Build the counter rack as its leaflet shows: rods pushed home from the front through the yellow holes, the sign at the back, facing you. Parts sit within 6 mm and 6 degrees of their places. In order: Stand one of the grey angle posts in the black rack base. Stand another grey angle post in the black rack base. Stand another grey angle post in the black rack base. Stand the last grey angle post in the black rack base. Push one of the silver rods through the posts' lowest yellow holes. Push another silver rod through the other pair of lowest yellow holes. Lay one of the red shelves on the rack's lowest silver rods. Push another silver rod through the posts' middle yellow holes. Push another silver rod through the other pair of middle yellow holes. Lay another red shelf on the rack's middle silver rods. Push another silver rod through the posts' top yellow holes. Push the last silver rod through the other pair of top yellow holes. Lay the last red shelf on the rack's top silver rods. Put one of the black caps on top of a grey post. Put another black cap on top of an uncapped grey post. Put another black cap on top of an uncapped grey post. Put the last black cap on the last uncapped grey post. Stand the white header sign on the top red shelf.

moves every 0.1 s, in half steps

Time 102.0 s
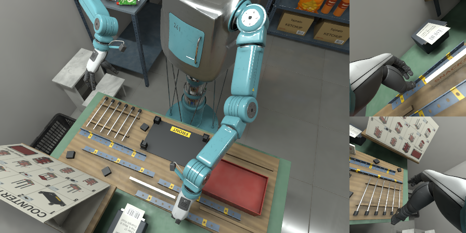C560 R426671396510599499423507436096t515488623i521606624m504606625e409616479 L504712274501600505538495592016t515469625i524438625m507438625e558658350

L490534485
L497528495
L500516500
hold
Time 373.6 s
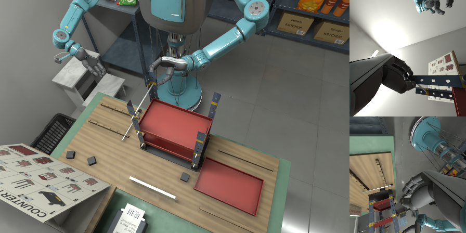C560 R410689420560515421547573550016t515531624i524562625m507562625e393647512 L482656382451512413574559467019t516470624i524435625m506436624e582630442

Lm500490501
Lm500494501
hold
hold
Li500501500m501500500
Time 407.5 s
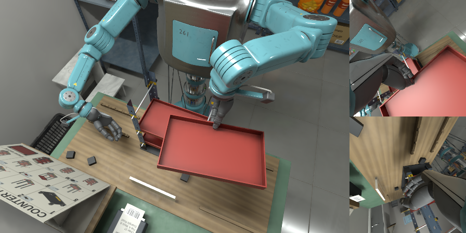C560 R440689337560515422547573550016t515531624i524562625m507562625e423647429 L528627322484587454482451415000t515461624i523447625m506446625e585588359

L451456590503514501500
L451464594502514499500
L453474598501514497500
L455482601503514496500
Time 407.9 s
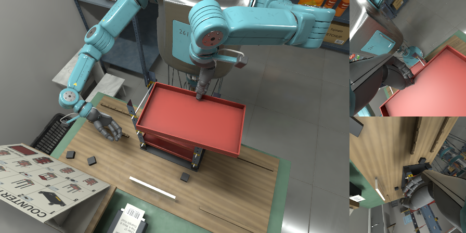C560 R440689337560515422547573550016t515531624i524562625m507562625e423647429 L517620342481588457472453416000t515461624i523447625m506446625e581583362

L457494602503512496500
L459502601503510496500e471478514
L467512590500508496500
L475520575499504494500
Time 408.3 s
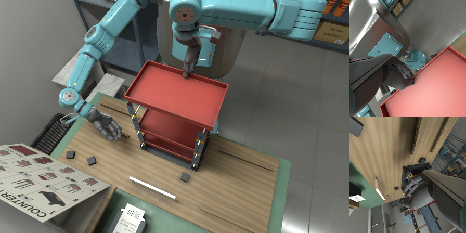C560 R440689337560515422547573550016t515531624i524562625m507562625e423647429 L509622362481590460465456417000t515461624i523447625m506446625e575579364

L485530546
L493538521
L500536504500500500500
L501526502
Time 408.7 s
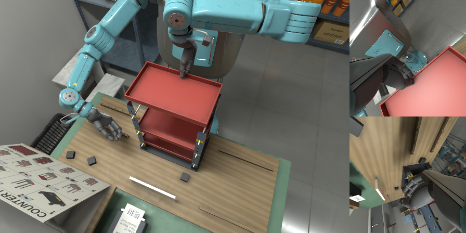C560 R440689337560515422547573550016t515531624i524562625m507562625e423647429 L508629366483590461464457417000t515461624i523447624m506446625e573581364

L500512500
hold
hold
hold
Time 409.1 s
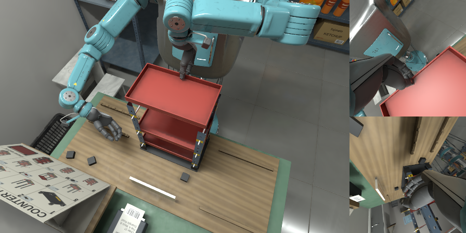C560 R440689337560515422547573550016t515531624i524562625m507562625e423647429 L508630366483590461464457417000t515461624i523447624m506446625e573582363

L501498502496500502500
hold
hold
L500496500
hold
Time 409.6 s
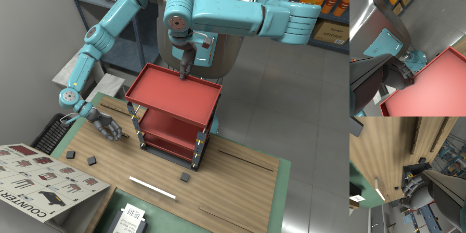C560 R440689337560515422547573550016t515531624i524562625m507562625e423647429 L508630366483590460464456417000t515461624i523447624m506446625e573581363

hold
hold
L500500500
L500506500
L501510502
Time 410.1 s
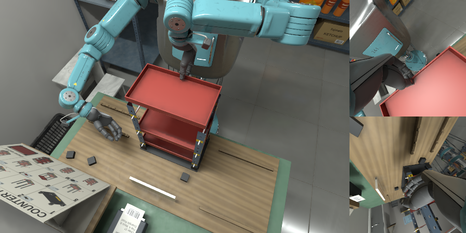C560 R440689337560515422547573550016t515531624i524562625m507562625e423647429 L508631366483590460464456417000t515461624i523447624m506446625e573582363

L501510502497498504500
L501508502
L503508501
L502510499499500503500
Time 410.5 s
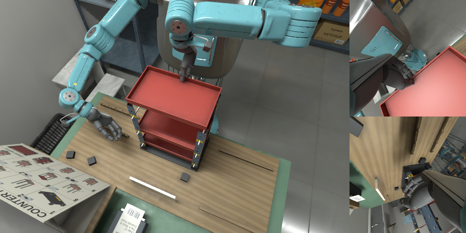C560 R440689337560515422547573550016t515531624i524562625m507562625e423647429 L508634366482590460465456417000t515461624i523447624m506446625e574583362

L500510500
L500508500
hold
L501502502
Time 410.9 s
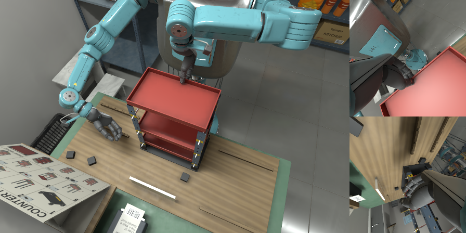C560 R440689337560515422547573550016t515531624i524562625m507562625e423647429 L508636366481590460466456417000t515461624i523447624m506446625e574584362

L501506502
L501510502
L500510500
L500508500
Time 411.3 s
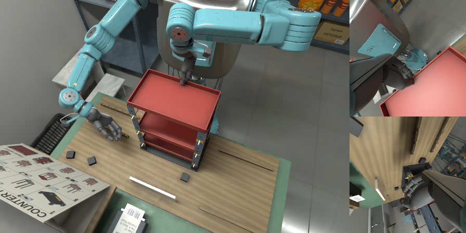C560 R440689337560515422547573550016t515531624i524562625m507562625e423647429 L508638366481590460466456417000t515461624i523447624m506446625e575585361

L500508500
L500510500
L501510502
L501508502
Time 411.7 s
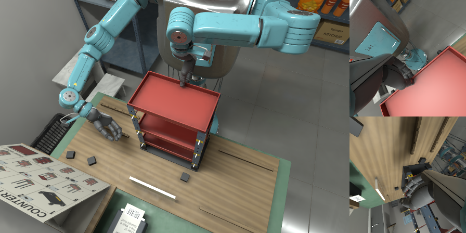C560 R440689337560515422547573550016t515531624i524562625m507562625e423647429 L508640366481590460466456417000t515461624i523447624m506446625e575586361

L501508502
L500510500
L500510500
L500510500
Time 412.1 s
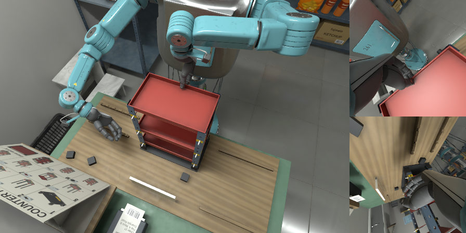C560 R440689337560515422547573550016t515531624i524562625m507562625e423647429 L508643366481590460466456417000t515461624i523447624m506446625e575587360

L498510501
L499510503
L501508502
L500508500
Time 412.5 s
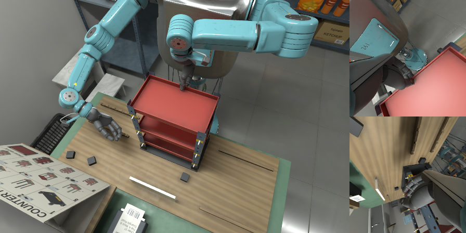C560 R440689337560515422547573550016t515531624i524562625m507562625e423647429 L508645366481590460466456417000t515461624i523447624m506446625e574588360

L500508500
L501510502
L501510502
L500510500
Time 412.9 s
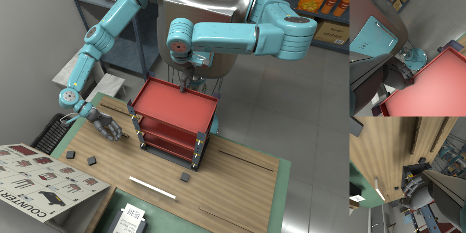C560 R440689337560515422547573550016t515531624i524562625m507562625e423647429 L508648366481590460466456417000t515461624i523447624m506446625e574589360

L500510500
L501510502
L501508502
L500504500
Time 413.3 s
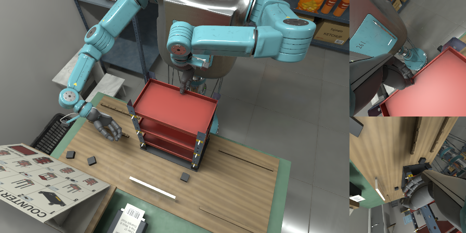C560 R440689337560515422547573550016t515531624i524562625m507562625e423647429 L508650367481590460466456417000t515461624i523447624m506446625e574591359

hold
hold
R502502504503500501500t500498500i500502500m500502500 Lt504478491i498510496m499511495
R504506507507500501500t500492500i500508500m500508500 L500500500500500500500t502490497i499504499m500505498
R506512513516502501500t500487500i500513500m500513500 Lt500501500i500499500m501500500
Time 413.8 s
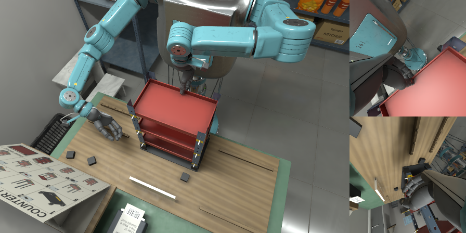C560 R440690338560517422547572552021t515529624i524565625m507565625e422647429 L508651366481590460466456417000t515462624i522447625m506446625e574591359

R511516517522502500500 Lm500499500
R514520524530504501500 Lt500501500i500498500m500498500
R517524529535504503500 L501498502t500501500i500498500m499497500
R521526532538504504500 L500490500t500503500i500497500m500496500
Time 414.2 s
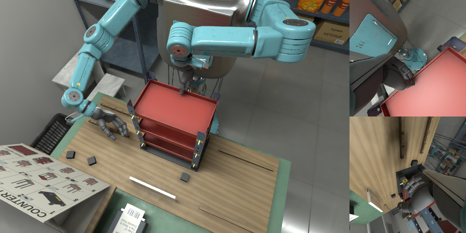C560 R443695343558534426547561564042t515518624i524575625m507575625e422647430 L508651366481590460466456417005t515464625i523444625m506443625e574591359

R522526534538504505500 L500478500t500506499i501494500m500494500
R522526536538506505500 L499460498
R523526538538506505500 L501444497498500501500t500503500
R523526538538506505500 L509432496494500505500
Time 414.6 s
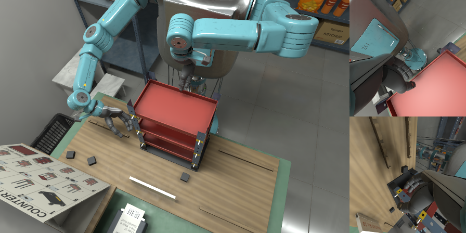C560 R447701351553555436548543576043t515518624i524576625m507575625e422647430 L508643366481590460466455417016t515469624i524439625m506438625e575587360

R526524538538506505500 L521426494487502511500
R527524540537508506500 L541428493477502516500
R528524542538508508500 L555434495471502519500
R526526543538508508500 L567442500470504520500e595466524
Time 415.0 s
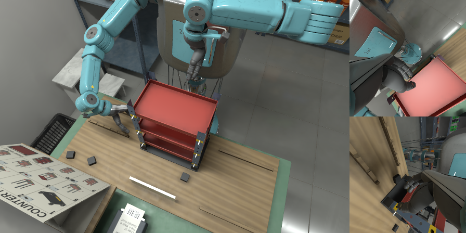C560 R452707360546574451551523583043t515518624i524576625m507575625e422647430 L515627364471580447471440425016t515469625i524438625m506438625e587580363

R527524540538508508500 L571452503470504520500
R527526540536510509500 L564462506472502516500
R525528537531510509500 L554470509478502513500
R517532529526508507500 L537480506485502510500
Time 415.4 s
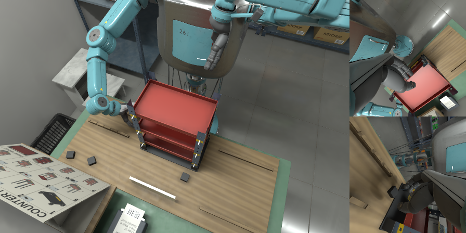C560 R458713369538587468556506582043t515518624i524576625m507575625e424649429 L528618365461563433478423440016t515469625i524438625m506438625e606577369

R513532521519504506500 L522488504491500504500
R507528510 L510494502
R502524504
R498516501500500500500 L500500500
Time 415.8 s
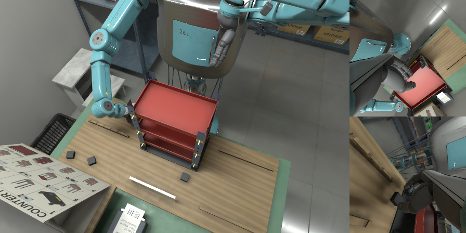C560 R459719372535590475558500582043t515518624i524576625m507575625e427651427 L531616366459560431479420443016t515469625i524438625m506438625e610577370

hold
hold
hold
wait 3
R504506498
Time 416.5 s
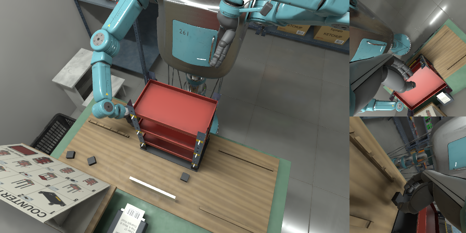C560 R459720372535590475558500582043t515518624i524576625m507575625e428651427 L531616366459560431479420443016t515469625i524438625m506438625e610577370

R506516495
R512528492
R513532491
R512528492
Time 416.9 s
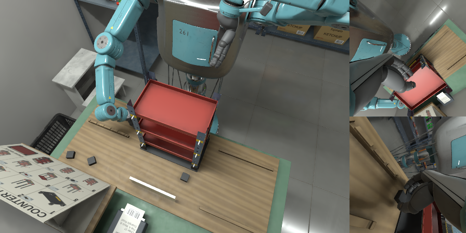C560 R461725371535590475558500582043t515518624i524576625m507575625e432653425 L531616366459560431479420443016t515469625i524438625m506438625e609577370

R508520494
R505512497
hold
hold
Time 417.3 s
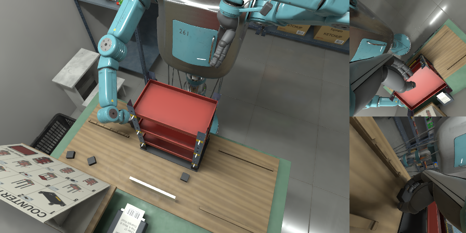C560 R462728370535590475558500582043t515518624i524575625m507575625e435654423 L531616366459560431479420443016t515469625i524438625m506438625e609577370

Rt500503500i500498500m500498500
Rt500505500i500496500m500495500
hold
Rt500504500m500495500
Rt500503500i500496500m500495500
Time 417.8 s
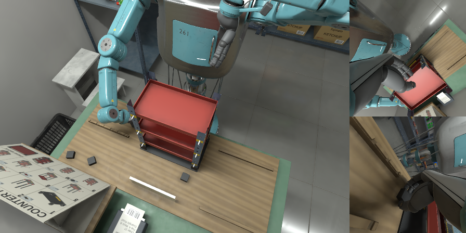C560 R462728370535590475558500582034t516523624i524573625m507570625e435654423 L531616366459560431479420443016t515469625i524438625m506438625e609577370

Rt500503500m500495500
Rt499500500m500498500
Rt499498500i500496500m500501500
hold
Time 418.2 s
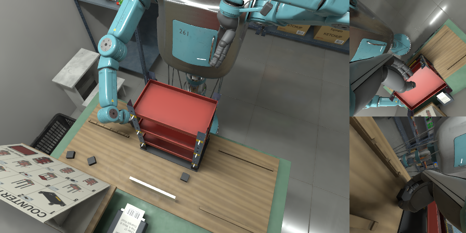C560 R462728370535590475558500582032t515523624i523571625m507568625e435654423 L531616366459560431479420443016t515469625i524438625m506438625e609577370

Rt500499500i500496500
Ri500496500
Ri500496500
Ri500495500
hold
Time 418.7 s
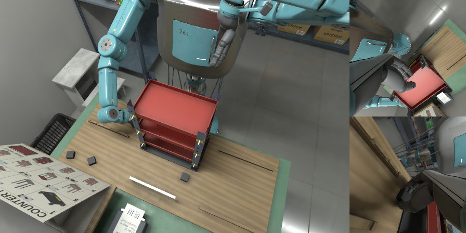C560 R462727370535590475558500582032t515521624i523567626m507569625e435654423 L531616366459560431479420443016t515469625i524438625m506438625e609577370

Ri501499500
Rt501507499i500497499m500497499
Rt501513498i500495498m500494498
Rt501516497i499492498m499492498
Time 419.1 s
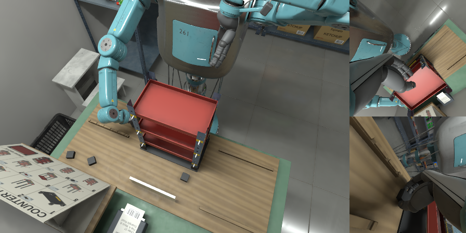C560 R462727370535590475558500582029t515524624i524567625m507567625e435654423 L531616366459560431479420443016t515469625i524438625m506438625e610577370

hold
Rt501515497i499490498
Rm500493498
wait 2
Rt502515496
Ri500494498
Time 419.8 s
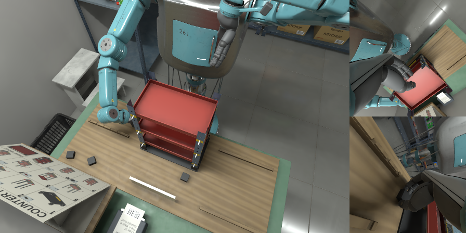C560 R462727370535590475558500582027t515524624i523566626m506567625e435654423 L531616366459560431479420443016t515469625i524438625m506438625e609577370

hold
hold
Rt500514497
hold
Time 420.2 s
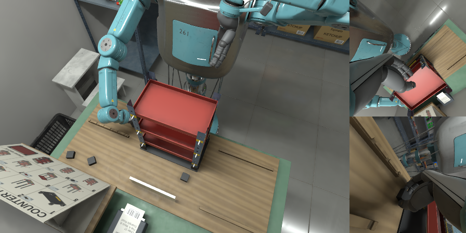C560 R462727370535590475558500582027t516525624i524567625m506567625e435654423 L531616366459560431479420443016t515469625i524438625m506438625e609577370

hold
hold
hold
R498492501
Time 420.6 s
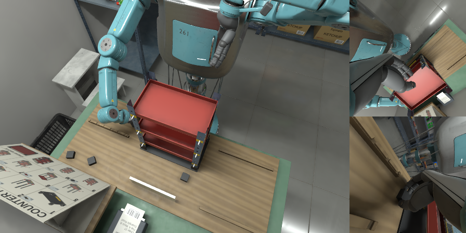C560 R462727370535590475558500582027t515524624i524567625m506567625e435654423 L531616366459560431479420443016t515469625i524438625m506438625e609577370

R498480501500500500500
R499458498502500499500t502514497
R498440496i499494499 L500500500
R490426485502506499500t501514497i499495499
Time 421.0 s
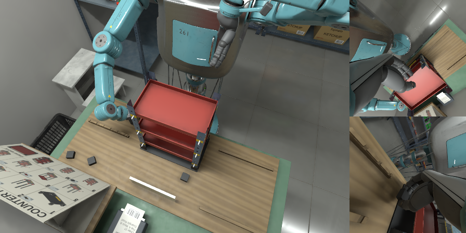C560 R462718370535590475558500581027t516525624i524567625m506567625e431651425 L531616366459560431479420443016t515469625i524438625m506438625e609577370

R479420472502514499500
R469414460500524500500t499514497
R462412452499532503500
R460410446499534503500
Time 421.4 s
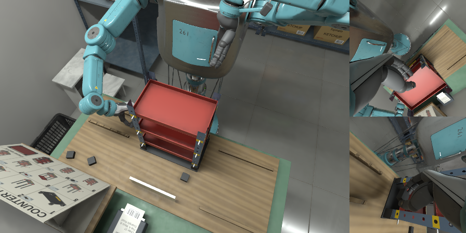C560 R455699360529591470572500569027t515525624i524567625m506567625e426643424 L531616366459560431479420443016t515469625i524438625m506438625e609577370

R460410442498536501500
R460410442496536502500
R462410443495538503500
R467410443495540503500
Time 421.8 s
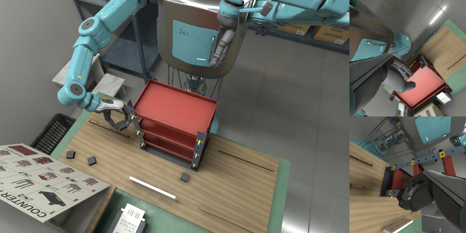C560 R446680348518590461588503547027t515525624i524567625m506567625e424633421 L531616366459560431479420443016t515469625i524438625m506438625e609577370

R470410441496540502500
R481408440496538502500
R493408441496538500500
R516408443496538500500
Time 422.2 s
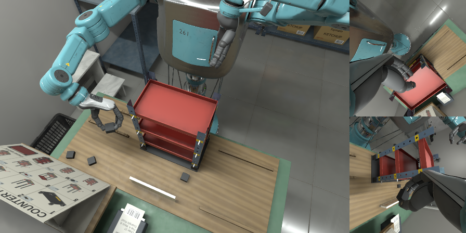C560 R443661335505589455598504520027t515525624i524567625m506567625e426623418 L531616366459560431479420443016t515469625i524438625m506438625e609577370

R537412445498534501500
R563420451500528500500
R579428456502524499500
R589436464504522498500
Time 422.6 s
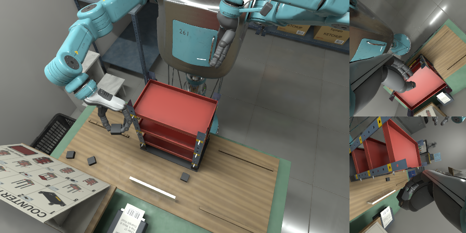C560 R457644325497590456600504500027t515525624i524567625m506567625e433613413 L531616366459560431479420443016t515469625i524438625m506438625e609577370

R596442472504520498500
R603448478502518499500
R605454481502516499500
R606458485501516497500
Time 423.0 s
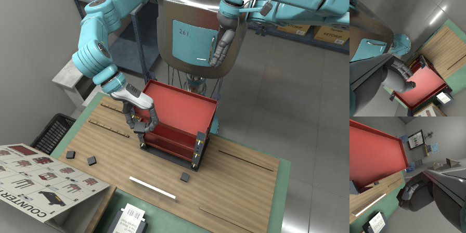C560 R478634321492591459599503487027t515525624i524567625m506567625e442606408 L531616366459560431479420443016t515469625i524438625m506438625e609577370

R608460488501518497500
R611464494499518498500
R613468497498518496500e551460490
R612474500498518496500e554454495
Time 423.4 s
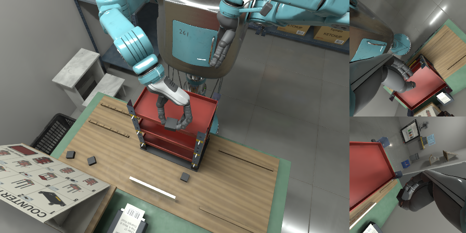C560 R501627320488591460596501473027t515525624i524567625m506567625e453599405 L531616366459560431479420443016t515469625i524438625m506438625e609577370

R608480502498518496500e558462495
R598492504498516496500
R581506504498516496500
R548522503496510497500
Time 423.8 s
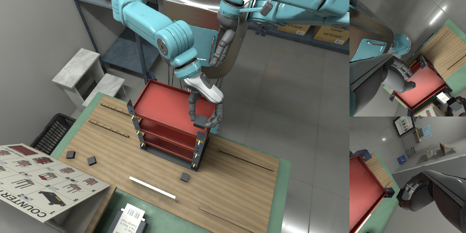C560 R521626321485591461593499462027t515525624i524567625m506567625e465594405 L531616366459560431479420443016t515469625i524438625m506438625e609577370

R523532502
R504534500499502498500
R500528500
R500516500
